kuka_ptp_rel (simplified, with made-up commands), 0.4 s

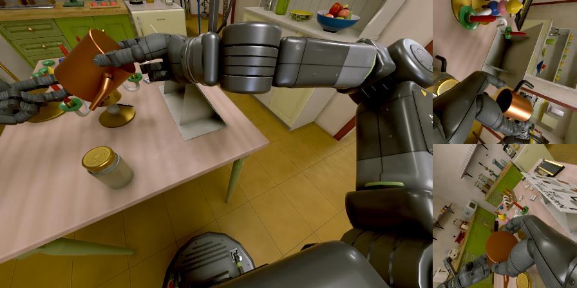R joints 114 40 -80 129 -134 49 -14, 435 60 318, 12 99 -9, 97 -13 -22, 65, tips 14 7 125, 23 87 125, 6 87 125, -10 43 56, -22 42 51. L joints 117 82 -92 115 151 -42 92, 439 187 302, 1 -96 28, -62 22 75, 90, tips 15 6 124, 23 -97 127, 6 -100 125, -10 -40 64, -21 -39 58. Torso joints 209. Base. Camera 133 -23 422, 58 -20 -79, -28 -96 4

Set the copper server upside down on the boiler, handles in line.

R: PTP_REL {A1 12.10, A2 -11.66, A3 -7.22, A4 -8.70, A5 20.05, A6 6.54, A7 -22.26}
R: GRIP(50.9)
L: PTP_REL {A1 7.36, A2 -0.59, A3 4.90, A4 -8.81, A5 -12.10, A6 -18.71, A7 5.46}
L: GRIP(89.4)
L: SET_ring({ring_x 0.1, ring_y 0.4, ring_z 1.3})
L: SET_little({little_x -0.4, little_y 0.4, little_z 0.9})
